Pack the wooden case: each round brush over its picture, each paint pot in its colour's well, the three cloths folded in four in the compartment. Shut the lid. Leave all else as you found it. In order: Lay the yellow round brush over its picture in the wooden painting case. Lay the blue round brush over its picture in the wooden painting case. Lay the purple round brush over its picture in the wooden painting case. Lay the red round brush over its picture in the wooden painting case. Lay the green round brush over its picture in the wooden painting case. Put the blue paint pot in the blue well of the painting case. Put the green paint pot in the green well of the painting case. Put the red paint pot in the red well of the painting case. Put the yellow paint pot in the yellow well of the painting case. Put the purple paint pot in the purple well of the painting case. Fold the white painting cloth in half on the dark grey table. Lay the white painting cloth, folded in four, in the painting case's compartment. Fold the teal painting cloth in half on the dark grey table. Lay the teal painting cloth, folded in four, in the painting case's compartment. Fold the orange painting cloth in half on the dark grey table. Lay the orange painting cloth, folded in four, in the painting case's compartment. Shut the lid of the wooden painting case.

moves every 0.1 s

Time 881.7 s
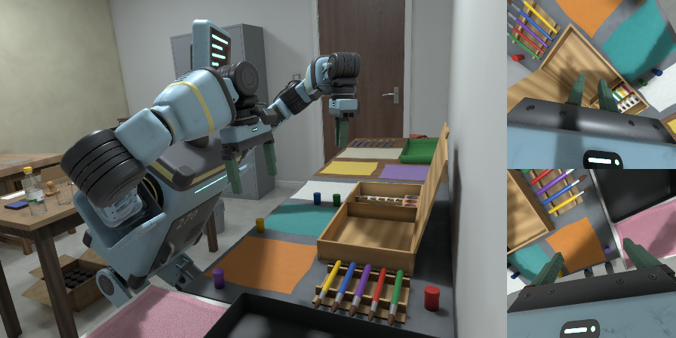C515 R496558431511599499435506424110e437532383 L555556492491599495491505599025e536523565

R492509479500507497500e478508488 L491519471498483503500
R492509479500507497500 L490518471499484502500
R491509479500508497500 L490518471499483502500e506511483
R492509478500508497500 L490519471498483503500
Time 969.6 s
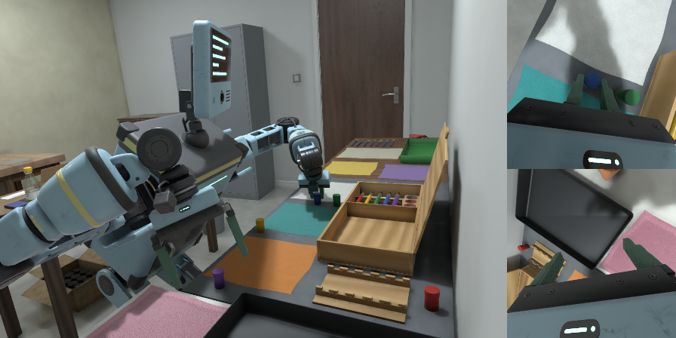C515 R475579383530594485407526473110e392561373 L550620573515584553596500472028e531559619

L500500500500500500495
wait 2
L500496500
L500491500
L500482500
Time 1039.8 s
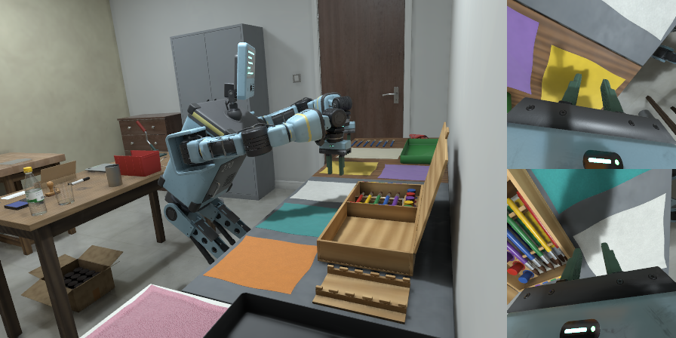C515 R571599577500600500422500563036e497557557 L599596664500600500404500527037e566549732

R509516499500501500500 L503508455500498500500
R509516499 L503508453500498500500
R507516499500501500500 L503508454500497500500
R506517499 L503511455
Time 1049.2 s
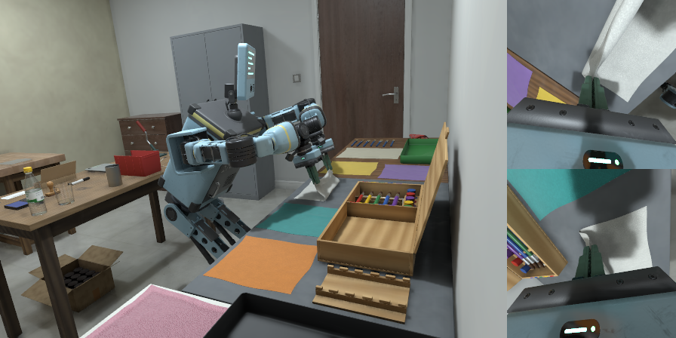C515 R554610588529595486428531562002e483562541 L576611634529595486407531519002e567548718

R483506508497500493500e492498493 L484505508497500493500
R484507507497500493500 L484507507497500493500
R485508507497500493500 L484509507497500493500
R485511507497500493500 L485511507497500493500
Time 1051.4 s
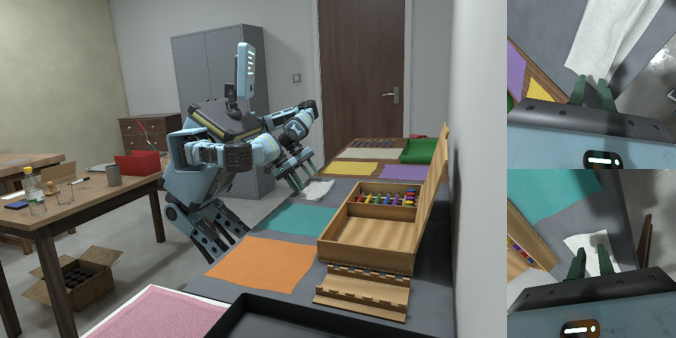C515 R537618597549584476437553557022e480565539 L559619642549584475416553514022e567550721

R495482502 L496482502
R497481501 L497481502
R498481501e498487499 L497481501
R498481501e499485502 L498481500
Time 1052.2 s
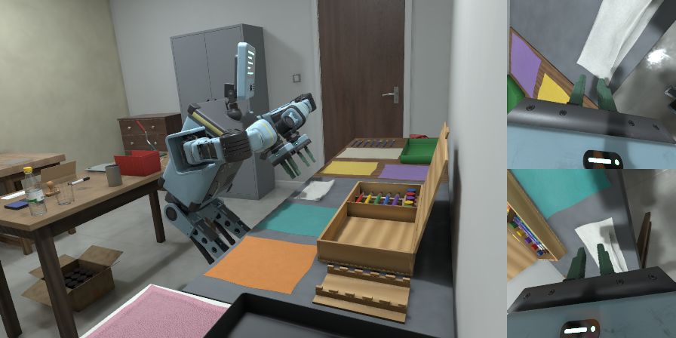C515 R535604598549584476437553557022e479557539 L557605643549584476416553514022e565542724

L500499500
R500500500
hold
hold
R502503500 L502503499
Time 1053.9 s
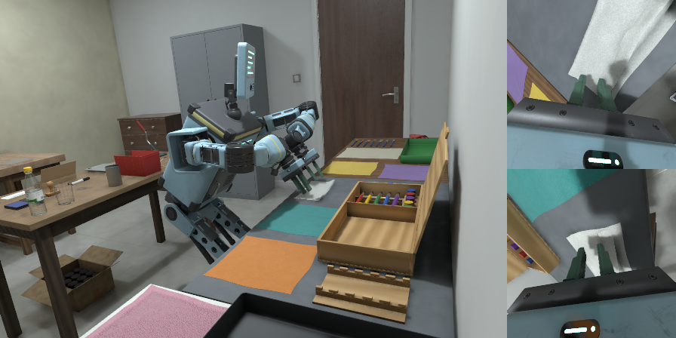C515 R545621595549584476437553557022e482567540 L565621638549584476416553514022e568552719

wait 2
L500500500
R500500499
R500501499 L500501500
L501501500
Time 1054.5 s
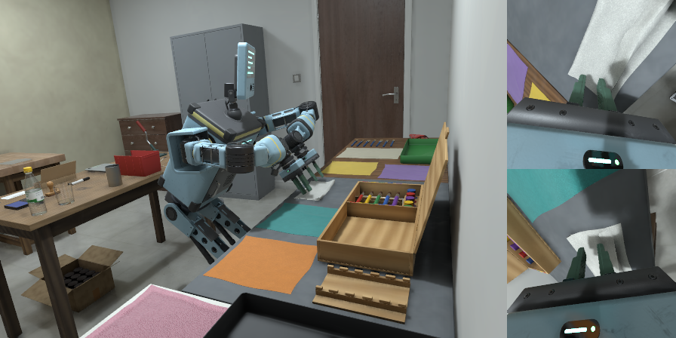C515 R545621594549584476437553557022e482567540 L565622638549584476416553514022e568552719

R501501500 L501501500
L501501500
hold
R500501500 L500501499
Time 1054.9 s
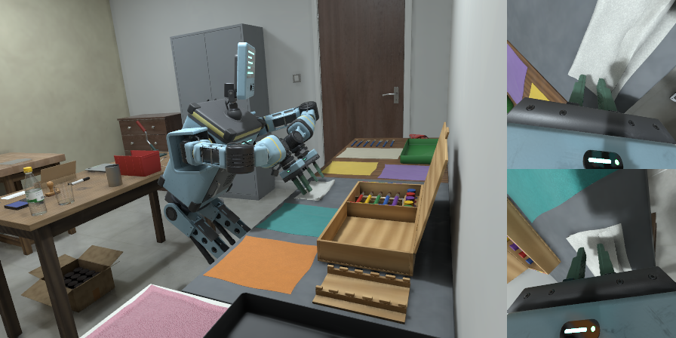C515 R545621594549584476437553557022e482567540 L565622638549584476416553514022e568553719

L500501499
hold
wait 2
R500501500 L499501501
R499502501 L498502501
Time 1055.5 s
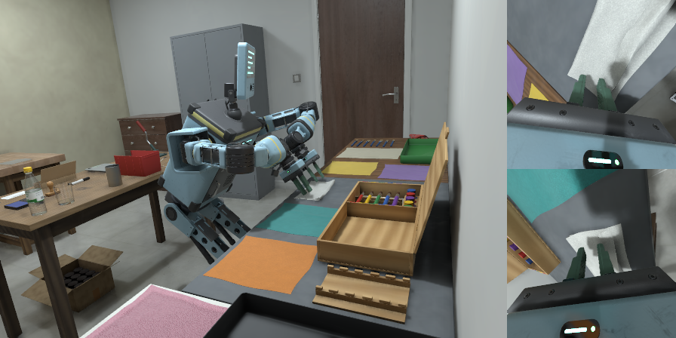C515 R545622594549584476437553557022e482568540 L565622638549584475416553514022e568553718

R498502501
R498502501 L499501500
L499501500
R500501500 L500502500
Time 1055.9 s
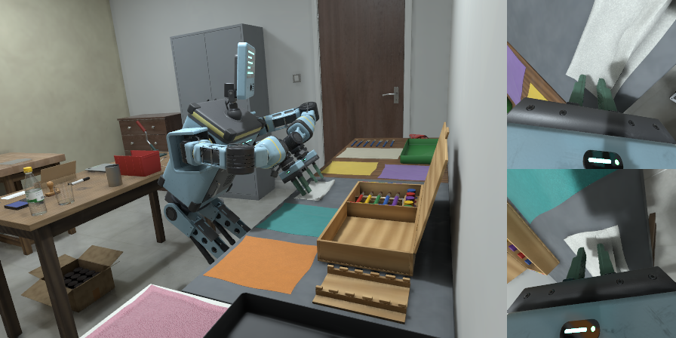C515 R545622595549584476437553557022e482568540 L564623638549584476416553514022e568553718

R500501500
R500502500
L500501500
R500501500
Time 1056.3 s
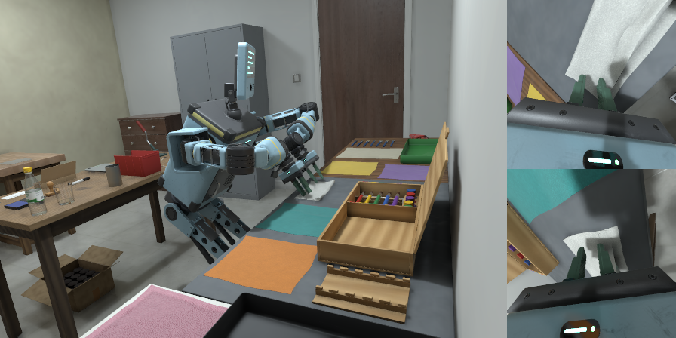C515 R545623595549584476437553557022e482568540 L564623638549584476416553514022e568554718

R500501500
R500500500
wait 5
R499500500 L499500501
R498499500 L498499501
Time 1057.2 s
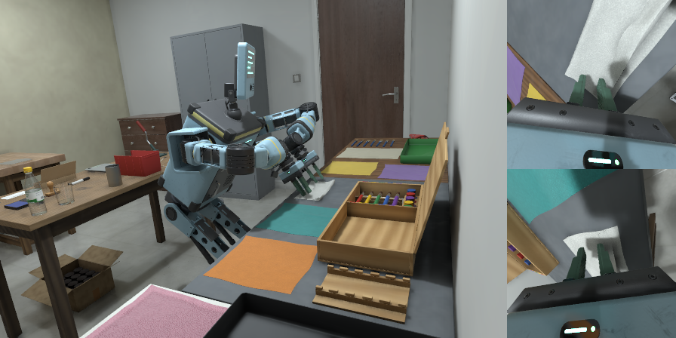C515 R544623595549584476437553557022e482568540 L564623638549584476416553514022e568554718

R497499501 L497499502
R496500502 L496500502
R495500502 L495500502
R494500502 L494500503
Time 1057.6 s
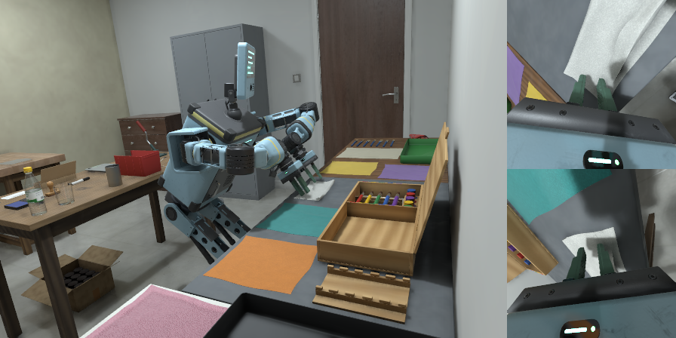C515 R543623596549584476437553557022e482569540 L563623639549584476416553514022e568554718

R494500502 L494500503
R494500502 L495500503
R495500502 L495500502
R495500502 L496500502
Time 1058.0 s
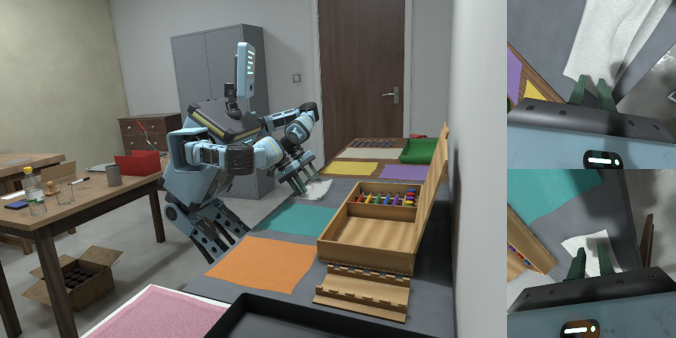C515 R540623597549584476437553557022e481569540 L560623640549584475416553514022e568554719

hold
L499500501
hold
hold
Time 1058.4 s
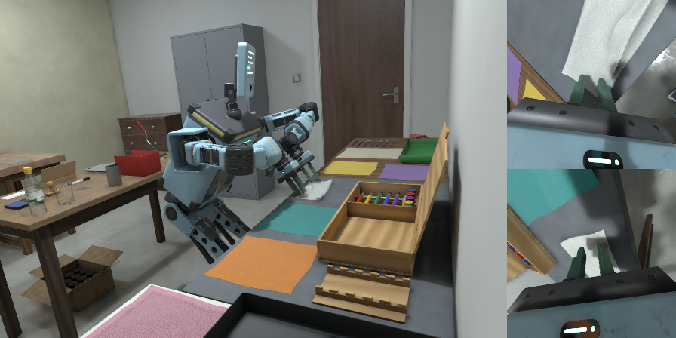C515 R539623597549584476437553557022e481569540 L560623641549584476416553514022e568554719

hold
R500497500500500500504 L500497500500500500504
R501492500 L501493500
R503487498501500501500 L503487499501500501500
R506485496502500503500 L506485498502500503500
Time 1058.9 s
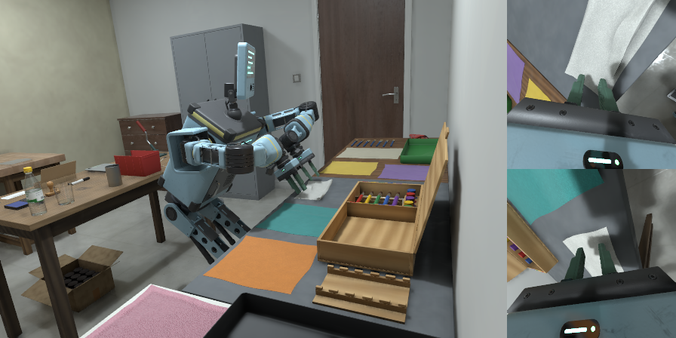C515 R540620597548584477437552558026e481567539 L560620641548584476416552514026e568552719

R510491494503500508500 L510491496504500508500
R514498492505501514500 L514499495507499514500
R518503490507501516500 L517502495508499516500
R519503489508500516500 L517503494507500516500e500500493
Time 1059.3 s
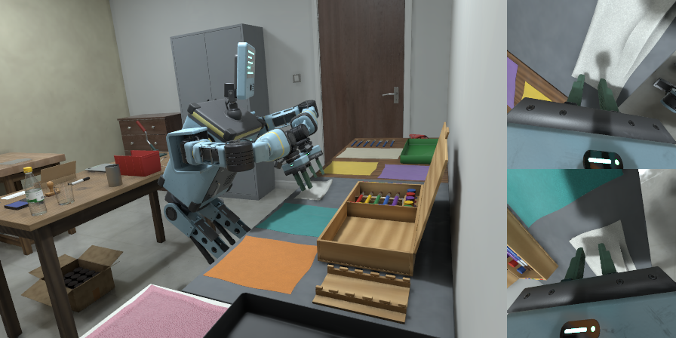C515 R546618593532593484430535562026e482565540 L566618638533593485408535518026e568551720

R518503489508500517500e509499508 L517503494507500516500
R518501489507500516500 L517502494507500516500
R517501491506500514500 L515501494506500515500
R514502492506500512500 L513502495505500513500
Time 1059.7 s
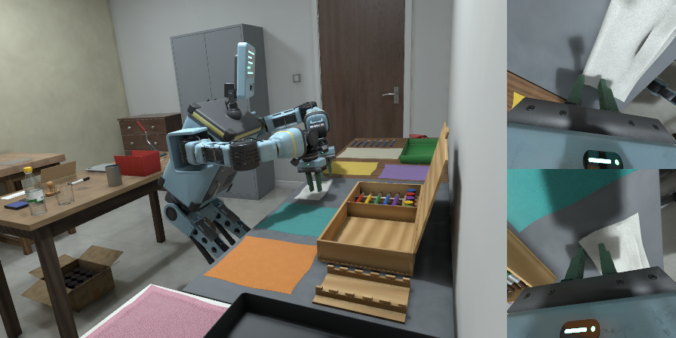C515 R553618588512599494424513564026e487566544 L572619636512599494403513520026e568553714

R510501494504500508500 L509501497504500509500
R506500496502500505500 L505500499503500505500
hold
L501500500
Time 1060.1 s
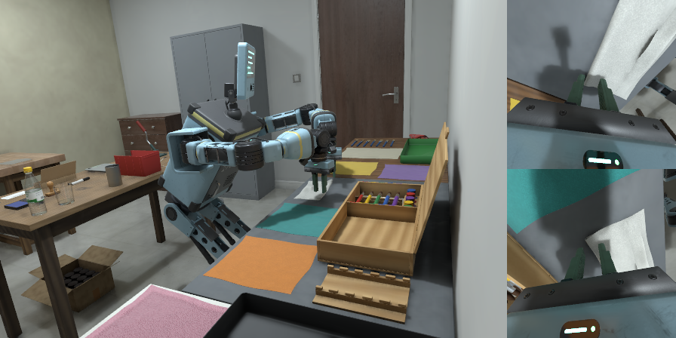C515 R556619586500600500424500565026e489567547 L575619634500600500402500521026e568554711

R500500500500500500500
hold
hold
hold
R500502500 L500502500
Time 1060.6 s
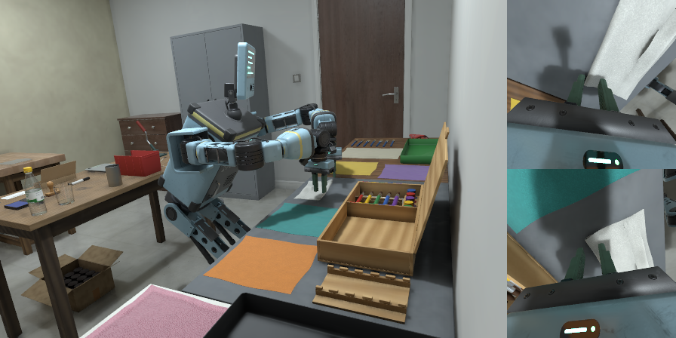C515 R556619586500600500424500565026e489567547 L575619634500600500402500521026e568554711

R500505500500500501500 L500505500500500501500
R500507501 L499508500
R499509501500500501500 L499509500501500502500
R499510501501500502500 L500509500
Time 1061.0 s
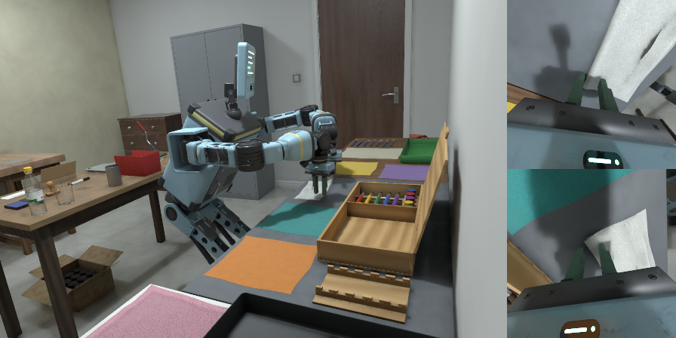C515 R556621586499600500424499565026e490568547 L575622634499600501402498521026e568556710

R499510501 L500509500501500501500
R499507501500500501500 L499508500500500501500
R500504500 L500505500500500501500
R500502500
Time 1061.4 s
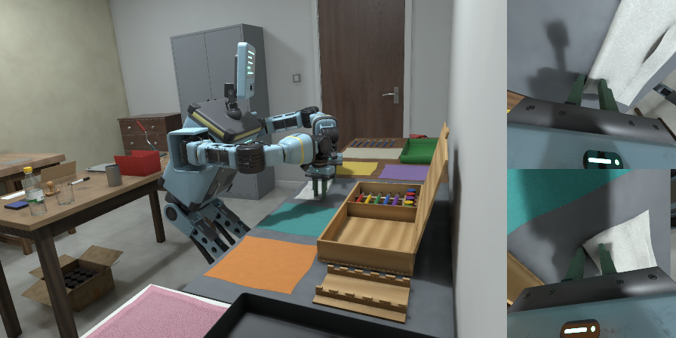C515 R556625587497600501424497565026e490570548 L575625634497600501402497521026e569558709

hold
hold
hold
L500501500
R500501500 L500502500
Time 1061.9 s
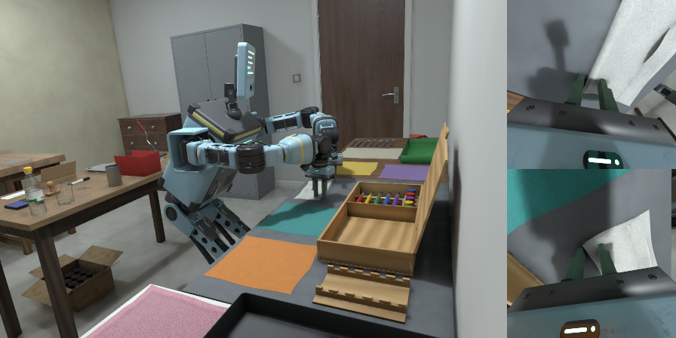C515 R556625587497600501424497565026e490570548 L575626634497600502402497521026e569558709

R500503500 L499503500
R500503500 L499503500
R500503500 L500503500
R500503500 L500503500
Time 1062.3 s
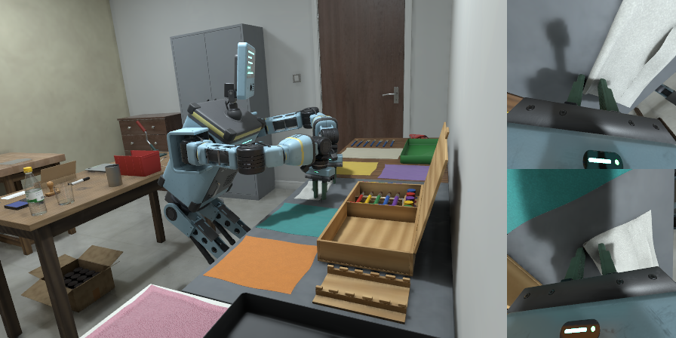C515 R556626587497600501424497565026e490570548 L575627634497600502402497521026e569559709

hold
R500501500
hold
hold
R500502500 L500503500
hold
hold
R500503500
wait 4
R500503500500500500497 L500503500500500500497
hold
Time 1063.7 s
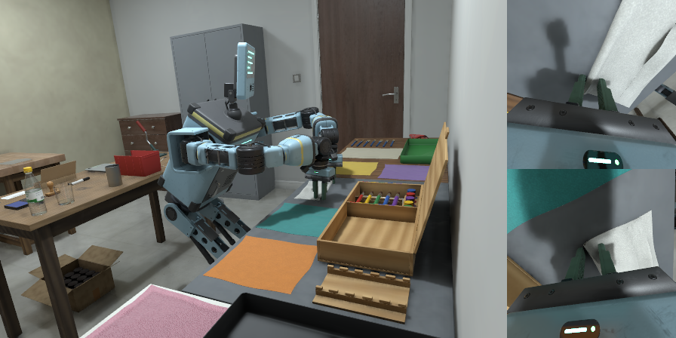C515 R556626587497600501424497564023e490571548 L575627634497600501402497521023e569559709

L500503500500500500497
R501502500500500500497
L501504500500500500497
R501503500500500500497
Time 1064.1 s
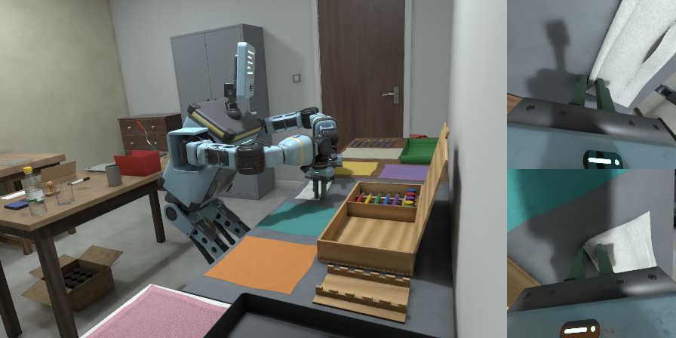C515 R556626587497600501424497564018e490571548 L575627634497600501402497521018e569559709

L501503500500500500497
R500503499500500500497
L500503500500500500497
R501503499500500500497
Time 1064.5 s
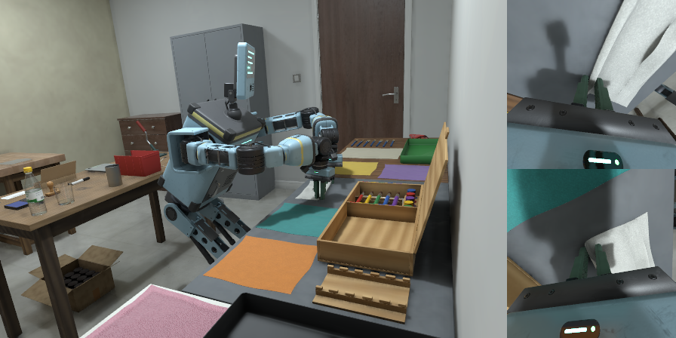C515 R556626587497600502424497564015e490571548 L575627634497600501402497521014e569559709

L500504500500500500497
R500503499500500500497
L501503501501500500497
R500503499499500500497
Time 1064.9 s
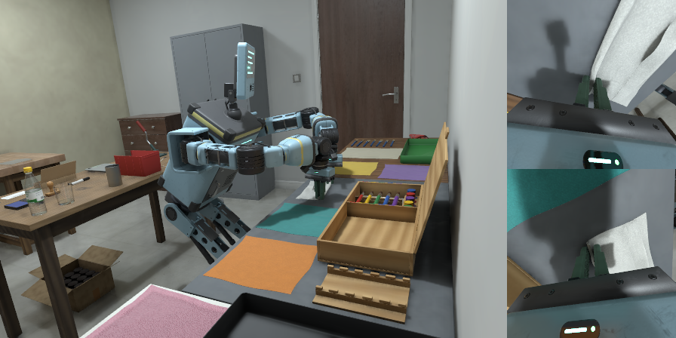C515 R556626587497600502423497564007e490571548 L575627634497600502402497521010e569559709

hold
R500503499500500500497 L500504501
L500504500500500500497
R500503500 L500503500500500500507
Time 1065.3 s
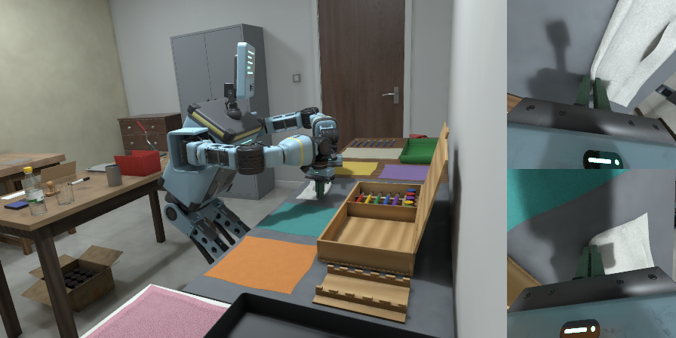C515 R556626587498600502423497564002e490571548 L575627634497600501402497521009e569559709

L500503500500499501507
hold
L500504500500500500500
hold
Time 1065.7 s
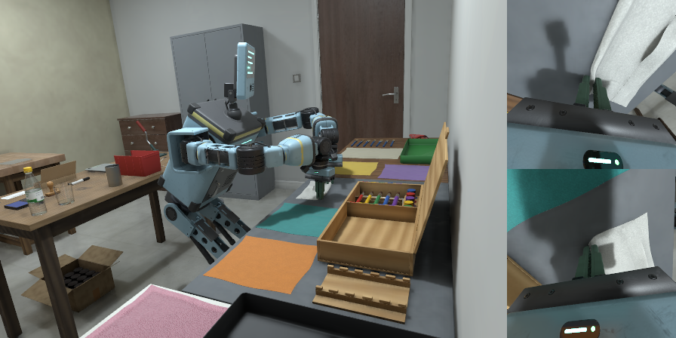C515 R556626587497600501423497564002e490571548 L575627634497600501402497521009e569559709

R501503500 L500503500
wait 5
R500503500500500500497 L500504500500500500504
hold
hold
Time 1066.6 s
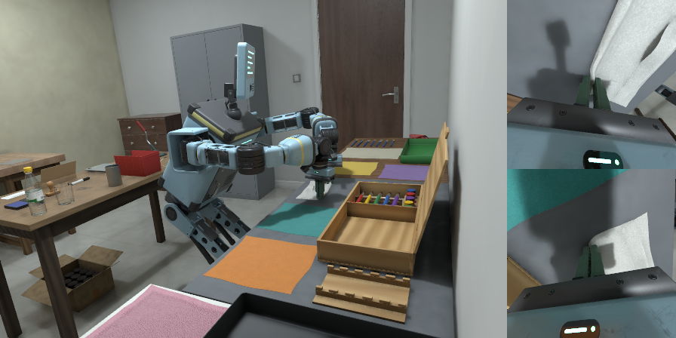C515 R556626587497600501423497564002e491571548 L575627634497600501402497521008e569559709

R500502500500500501504
hold
hold
L501503500
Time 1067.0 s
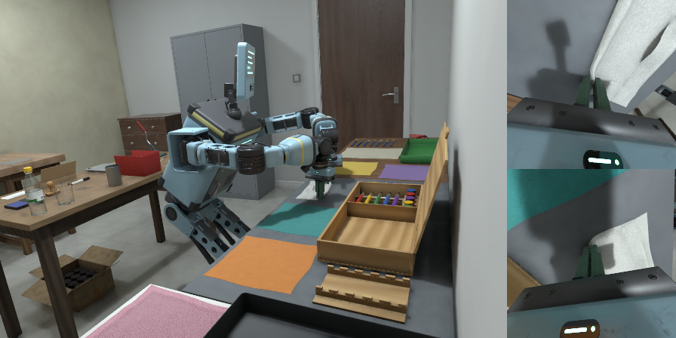C515 R556626587497600501423497564002e491571548 L575627634497600501402497521008e569559709

R501501500 L501502500
R501498500 L501499500500500500504
R501496500 L501497500500500500504
R500493500500500499500 L501493500500500500504
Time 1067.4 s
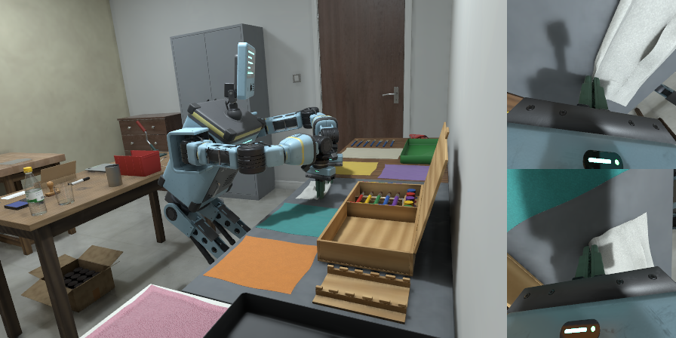C515 R556625587497600501423496564002e491570548 L575626634497600501402497521002e569559709

R500491500 L501490500
R501489499499501499500 L501488500
R501487499 L502487499500500499500
R501485500 L502485499
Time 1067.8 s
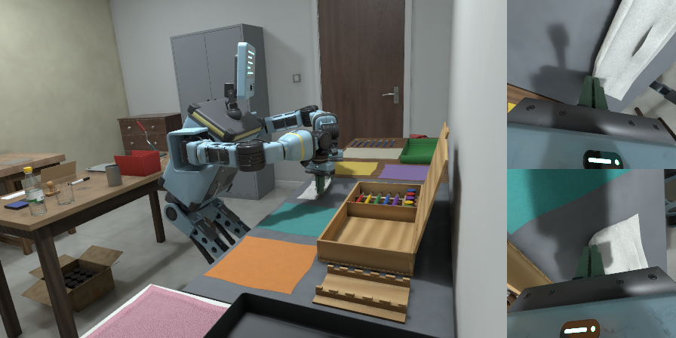C515 R556621587498600501424498565002e491568548 L576621633498600501402498521002e568556709

R501483500500500499500 L502483499
R502482499 L503482499500500499500
R503482498 L504481498
R505482498499500499500 L506482497
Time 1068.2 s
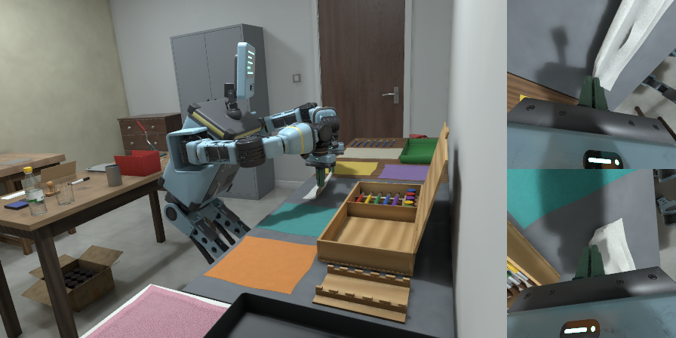C515 R558612586499600500424499565002e491564548 L577612633499600501402499521002e568553709

R506483497 L508482496499499499500
R507483497 L509483496
R508484496 L510484495500500500500
R509485495 L511485494
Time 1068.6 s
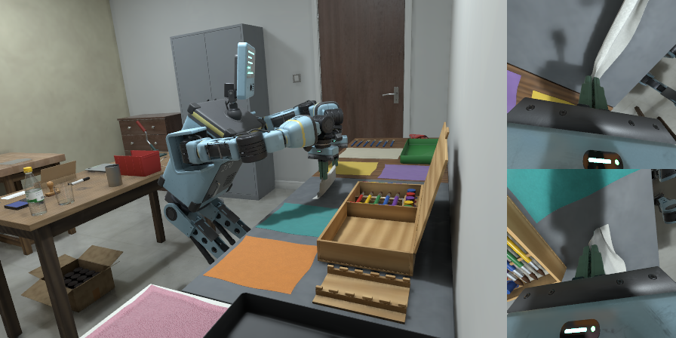C515 R561605585499600500424500565002e492560550 L581605630499600500402499521002e567550707

R511485495 L513486494
R512486495500500499500 L513487494
R512486494 L513487494
R512486494 L514488494
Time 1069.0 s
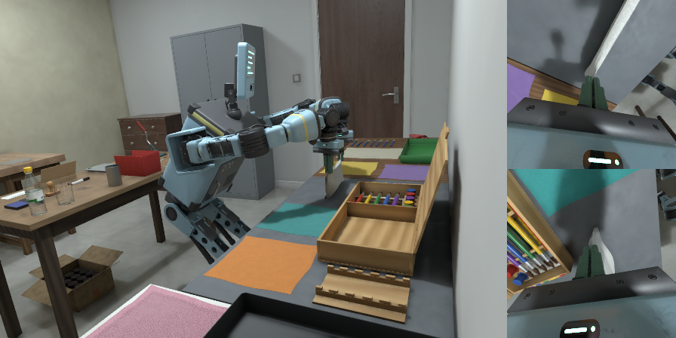C515 R566598582500600500424500565002e494557554 L587599627499600500402499521002e565548702

R512487494 L514488494
R513488494 L514488494
R512488494 L514488493
R511488495 L513489494
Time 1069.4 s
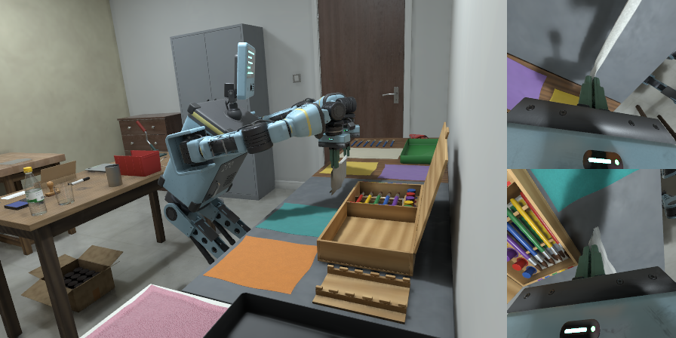C515 R571593579500600500424500565002e498554559 L593593624499600500402499521002e564547696

R510490495 L511491495
R507493497 L507494497
R504496498 L505496498
hold
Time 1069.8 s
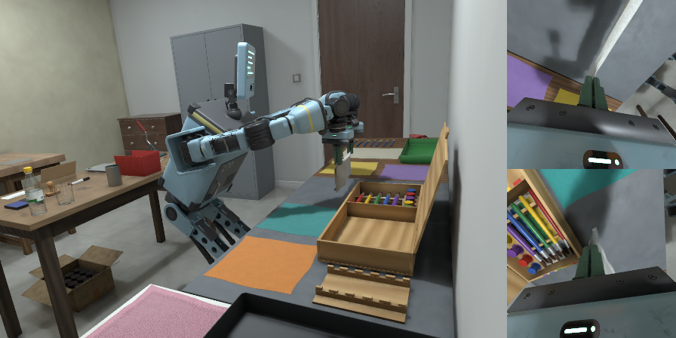C515 R573590578500600500424500565002e500552563 L596591623499600500402499521002e562547691

hold
hold
hold
hold
